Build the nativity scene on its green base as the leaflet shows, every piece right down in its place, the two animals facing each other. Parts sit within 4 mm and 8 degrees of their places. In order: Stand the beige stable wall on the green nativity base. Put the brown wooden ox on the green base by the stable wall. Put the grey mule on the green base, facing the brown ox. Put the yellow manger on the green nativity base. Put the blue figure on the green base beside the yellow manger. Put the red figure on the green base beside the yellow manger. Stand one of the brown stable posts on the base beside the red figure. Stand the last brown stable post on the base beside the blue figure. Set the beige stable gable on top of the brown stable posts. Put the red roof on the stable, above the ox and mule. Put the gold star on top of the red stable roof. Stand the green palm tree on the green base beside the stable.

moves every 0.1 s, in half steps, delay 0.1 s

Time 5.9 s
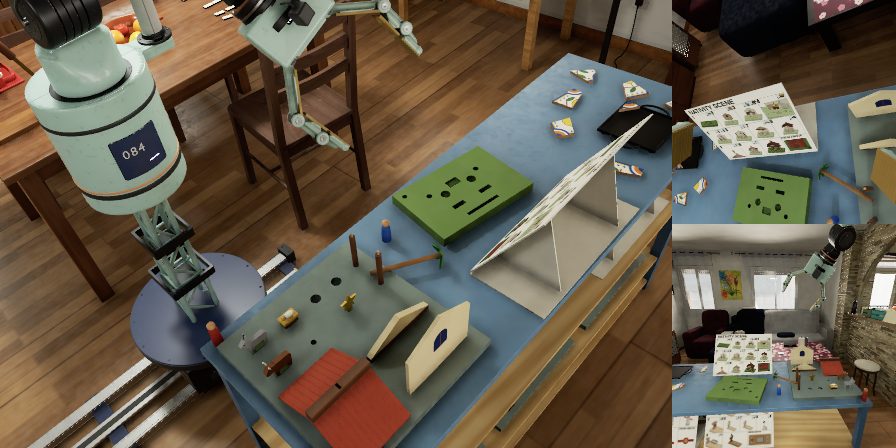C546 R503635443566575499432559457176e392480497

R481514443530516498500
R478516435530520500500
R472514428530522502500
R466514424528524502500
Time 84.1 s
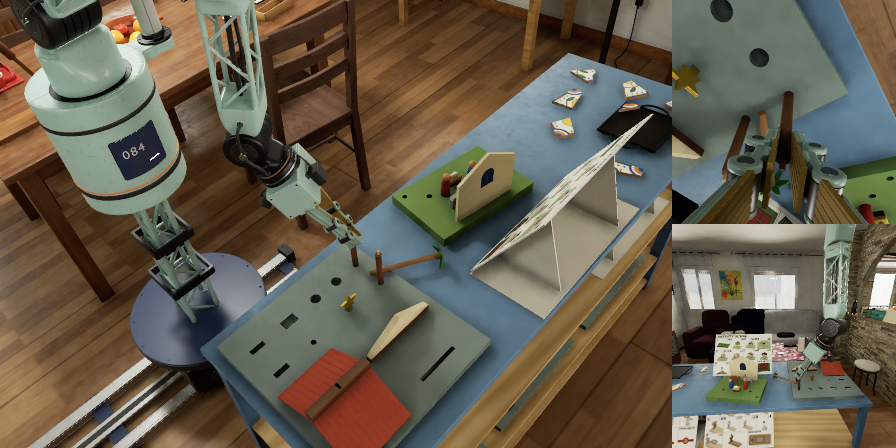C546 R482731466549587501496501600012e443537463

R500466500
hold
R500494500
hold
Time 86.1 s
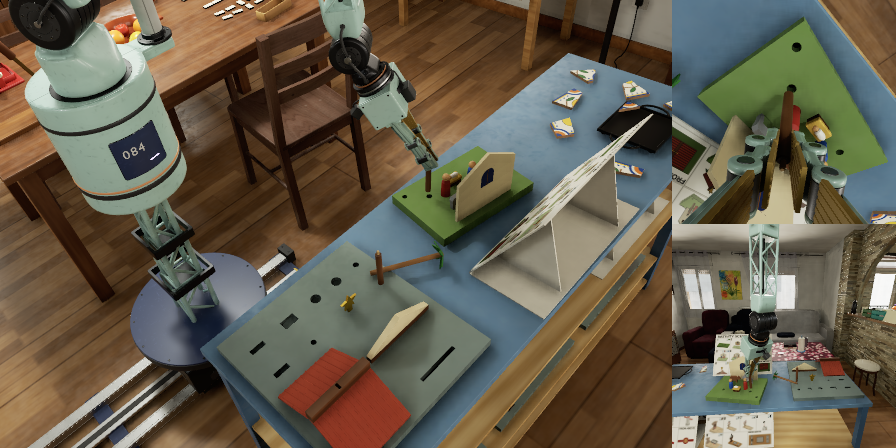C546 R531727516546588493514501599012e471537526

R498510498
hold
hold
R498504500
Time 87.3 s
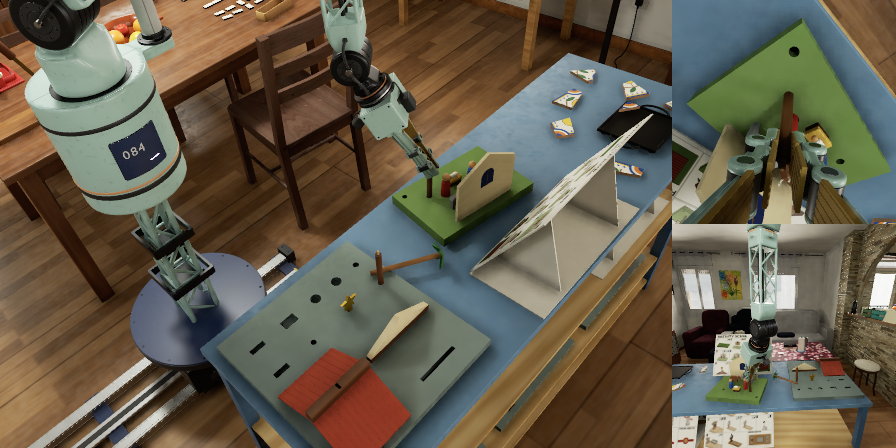C546 R531732516547588494513500599012e473541525

R500508500
R500514500
R500518500
R500516500
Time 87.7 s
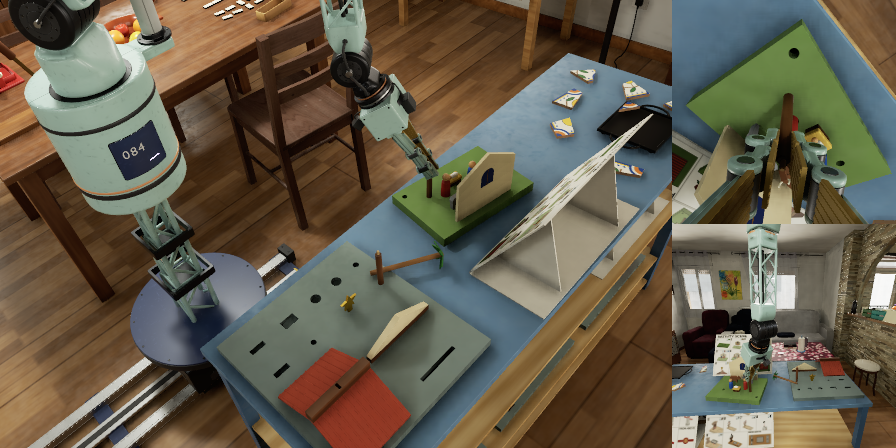C546 R531734516547588494513500599012e474543524

hold
R500504500
hold
hold
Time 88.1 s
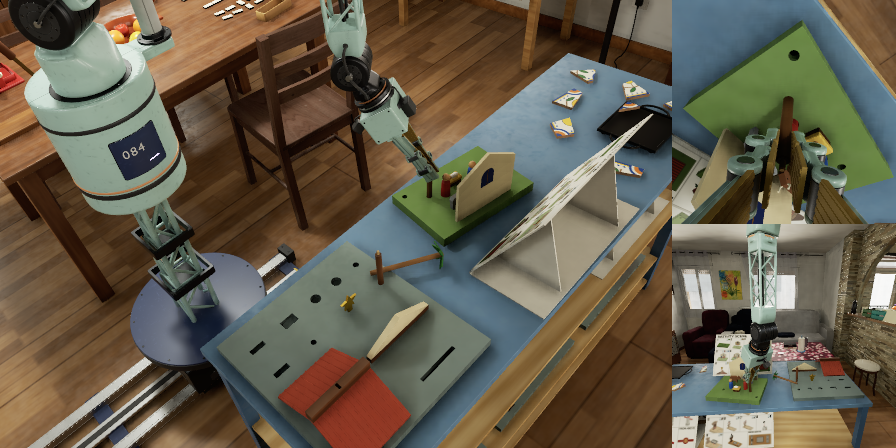C546 R531735516548588494513500599012e475544524

R500504500500500500524
hold
hold
hold
hold
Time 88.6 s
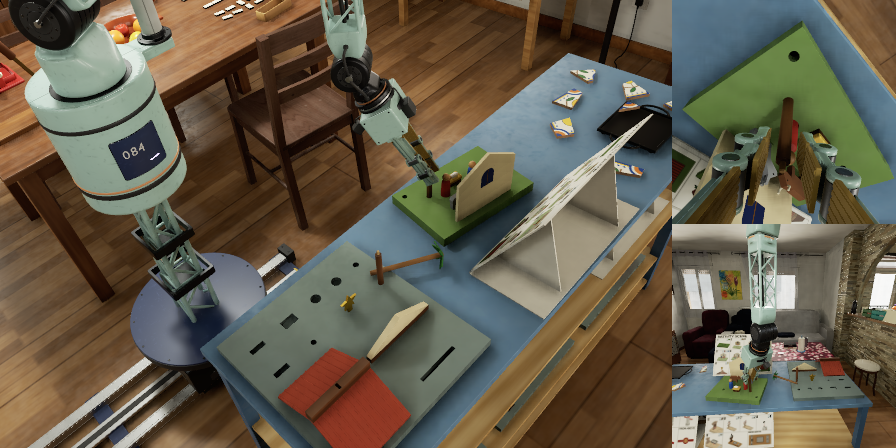C546 R531735516548588494513500599036e475544524

hold
R494490500
R486470501
R472446500
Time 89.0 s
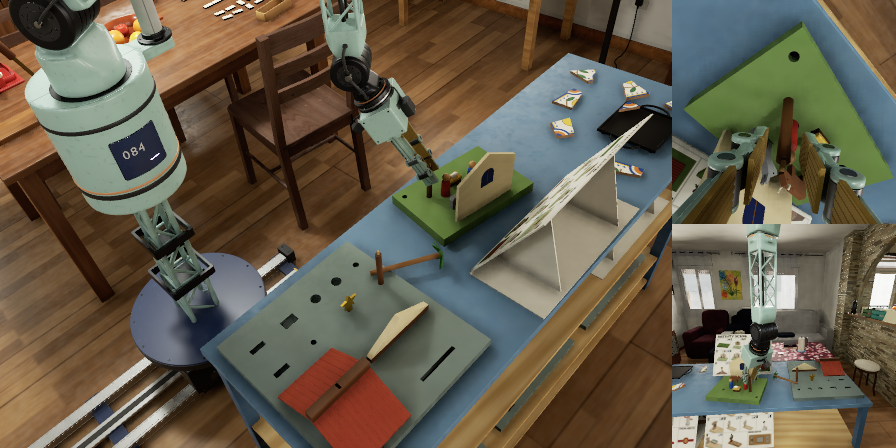C546 R529731516548588494513500599036e473542524

R456428495
R442434469500504500500
R430458426500508498500
R424486391500512496500
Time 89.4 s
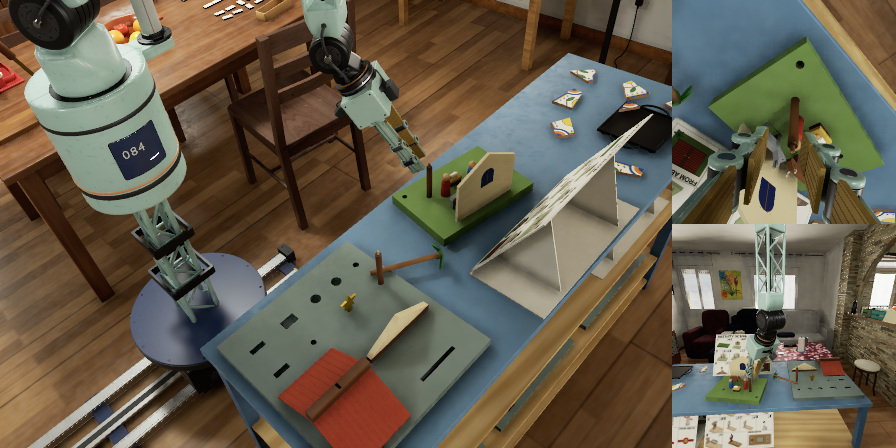C546 R517720507549587492517500599036e465529519

R421500375500514494500
R421502373498518494500
R423504373496520494500
R423504373496520494500
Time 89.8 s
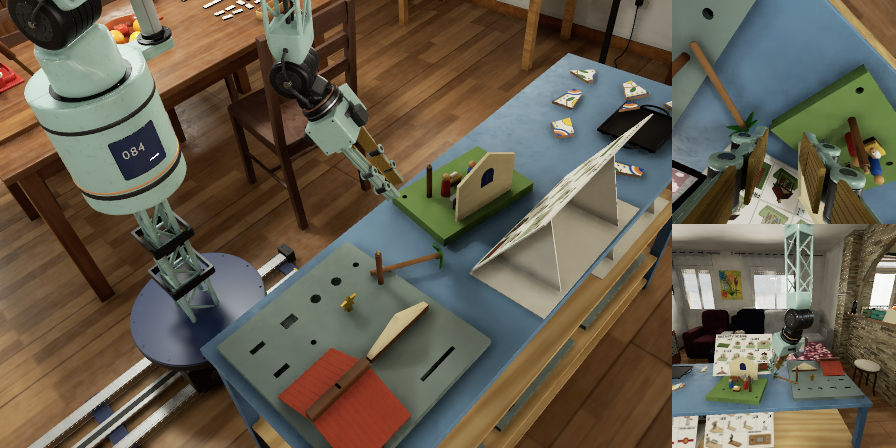C546 R503720484552585486526499596036e458531496

R423504375496518494500
R433508384496516494500
R446516397496512496500
R468522422
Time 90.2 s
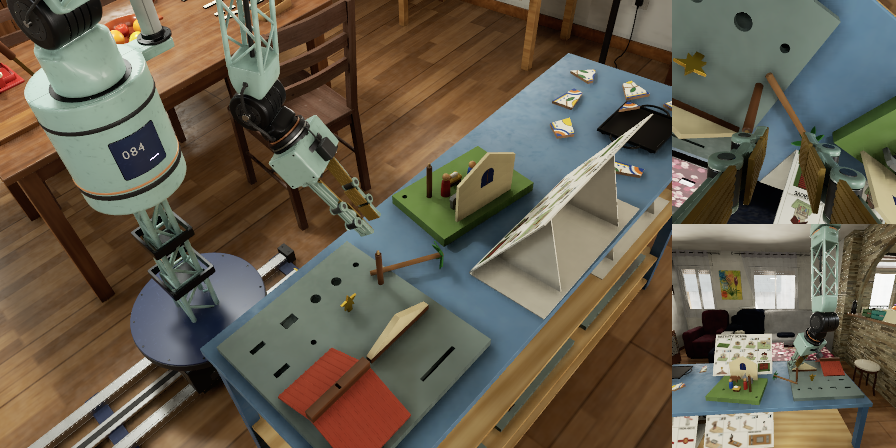C546 R488722459554582480536499593036e449535474

R493526456
R507522482
R508512496498504502500
hold
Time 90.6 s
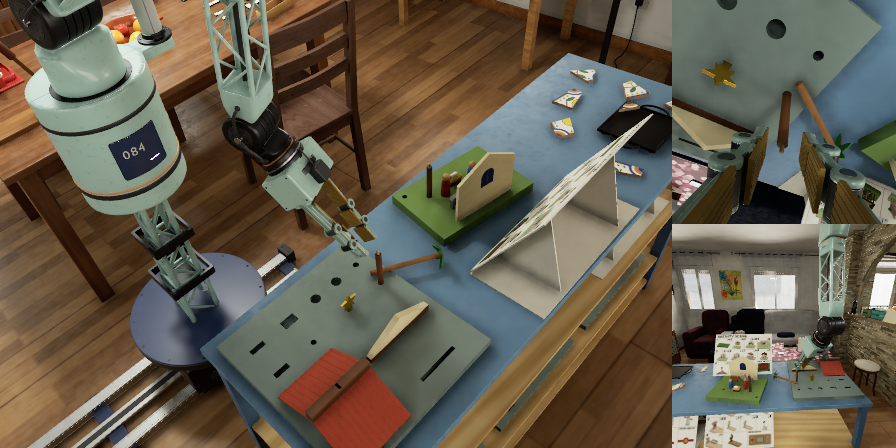C546 R488726455554582479537499593036e448539468

hold
hold
R510516495
R523532491
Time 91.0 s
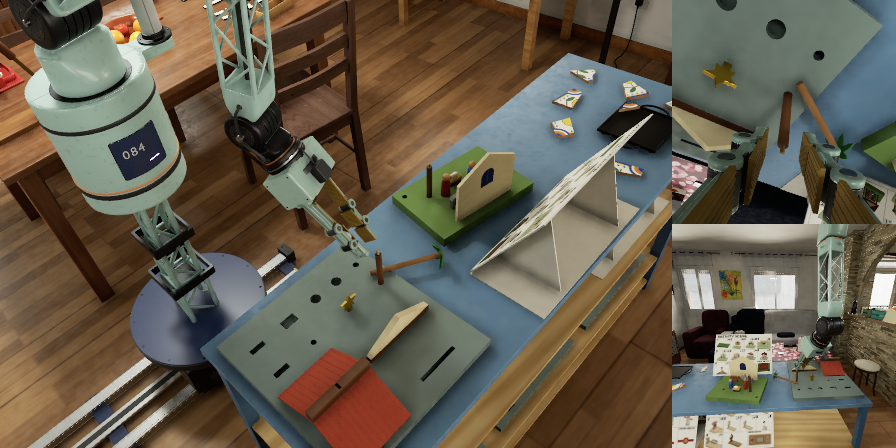C546 R489727454553582478538500593036e449540469

R531544488498498500500
R531542488
R523534491
R518526493
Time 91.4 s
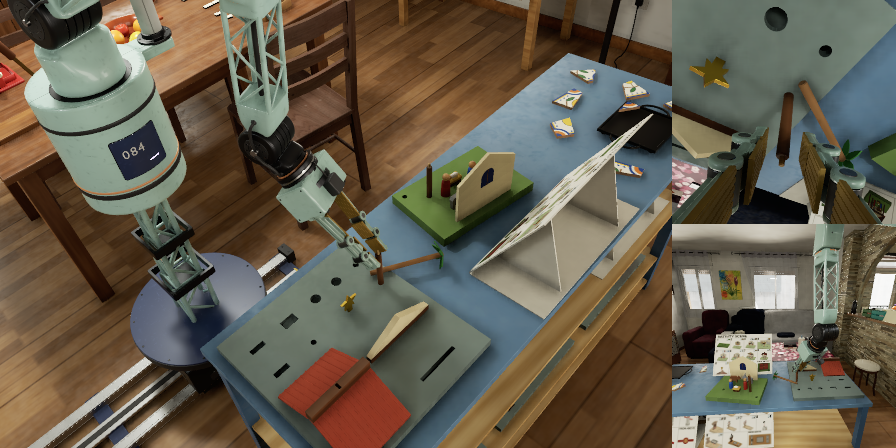C546 R495735452553582478537500593036e454548467

R506512498
R502504498
hold
hold
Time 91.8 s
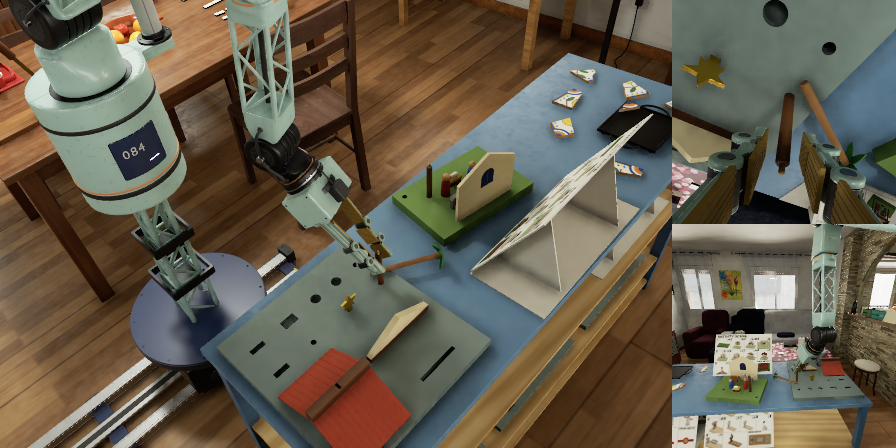C546 R496737452553582478537501593036e455550467

R500498500500500500464
hold
hold
hold
hold
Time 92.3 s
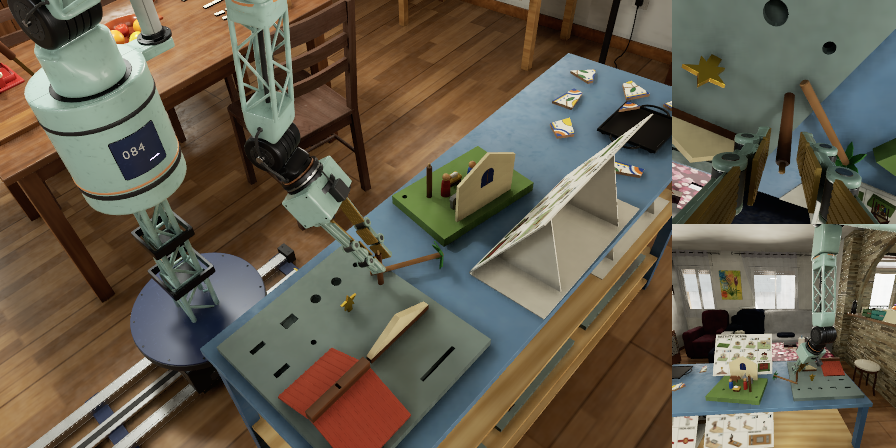C546 R496737452553582478537501593018e455550467

hold
R500498500
R500488500
R500474500
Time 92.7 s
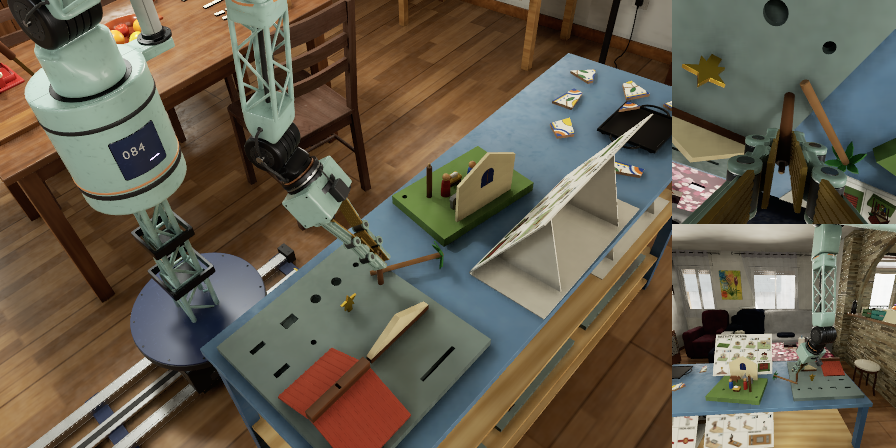C546 R496736452553582478537501593012e455549467

R498460500
R498452500
R500456500
R500468500
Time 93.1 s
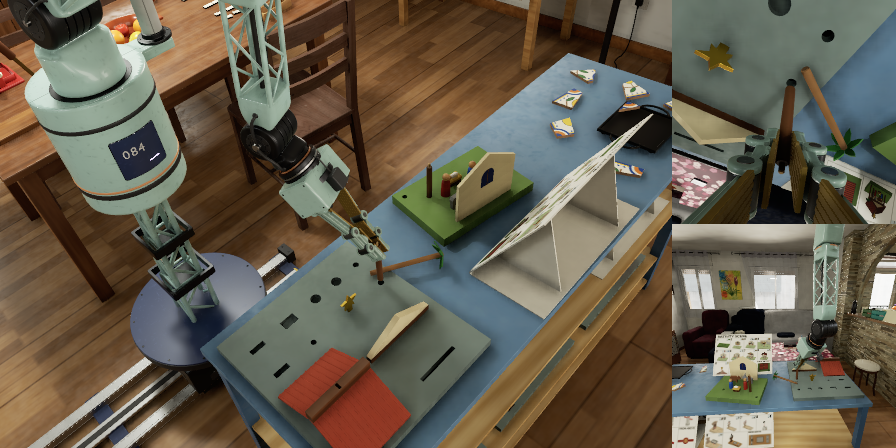C546 R496727452553582478537501593012e451540470

R502482500
R500494500
hold
hold
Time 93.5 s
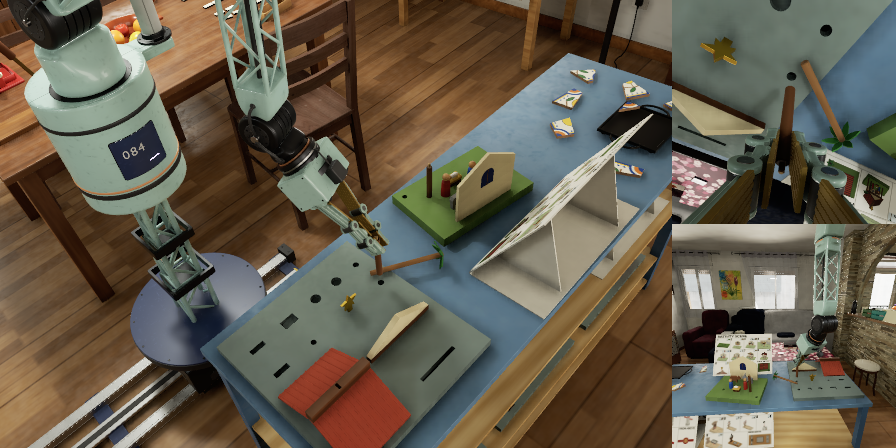C546 R496725452553582478537501593012e449538471

hold
R504480506
R511458515
R528428536500498502500
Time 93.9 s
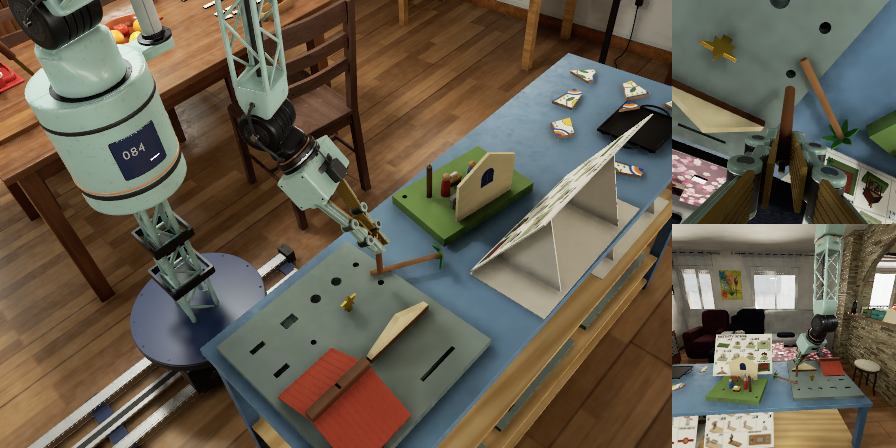C546 R497721453554581478537500593012e448534473

R545416557500496502500
R565428582500494502500
R578446601500492500500
R588470609500490500500
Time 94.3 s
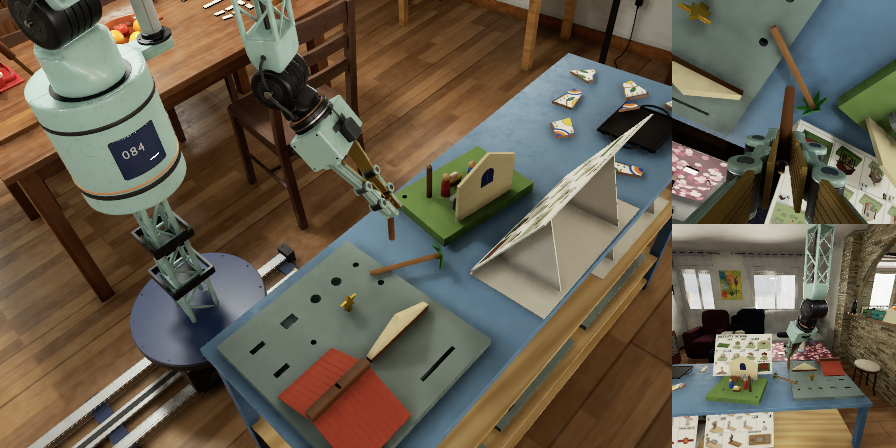C546 R511706471554582480533501594012e448520493

R588482611500490498500
R586490613502490498500
R588496613502488498500
R588500611500488498500
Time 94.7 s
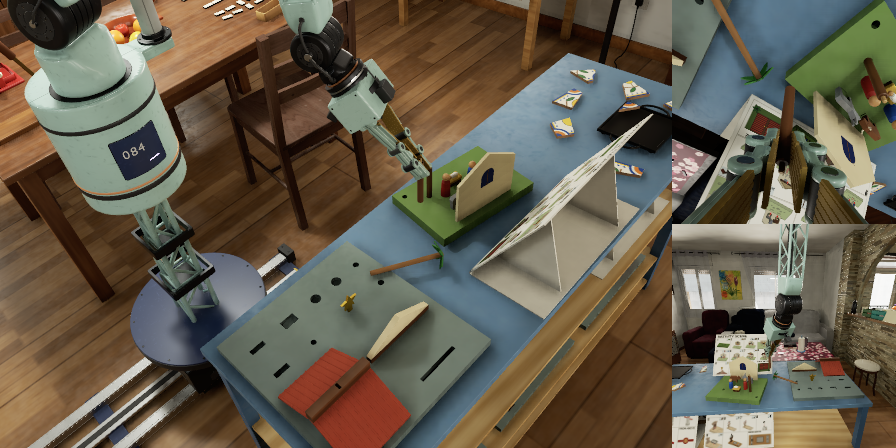C546 R529704494554582484527501596012e455519513

R588500613500488498500
R588504613502488498500
R588506611502488498500
R586516609502490498500
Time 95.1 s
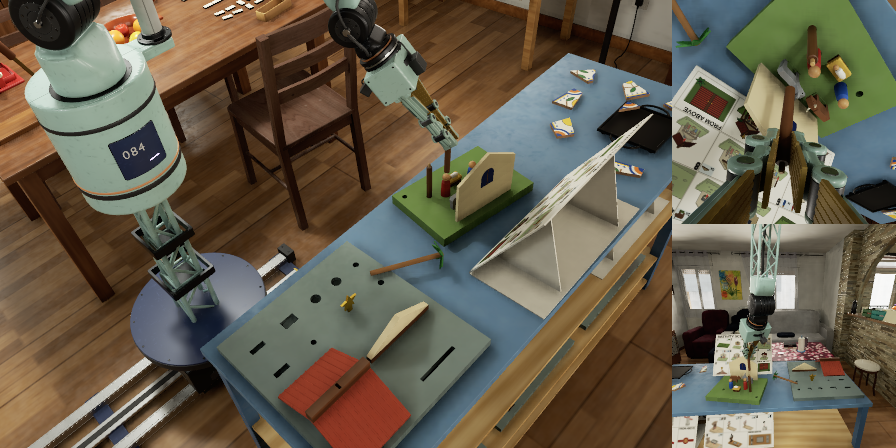C546 R545705515555583487520501598012e462523530

R584530607500490498500
R575556594500492496500
R562578576500492496500
R541584550
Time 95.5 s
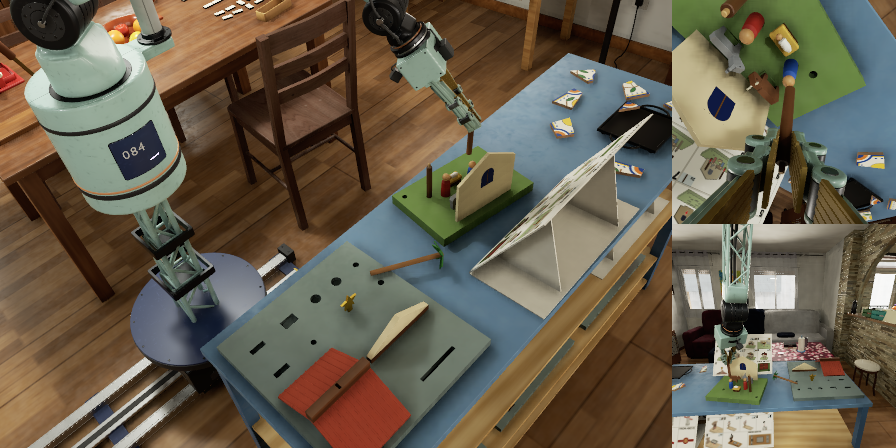C546 R561717536555583490515502599012e471535544

R524576531502496496500
R511558513
R504544502
R500524498
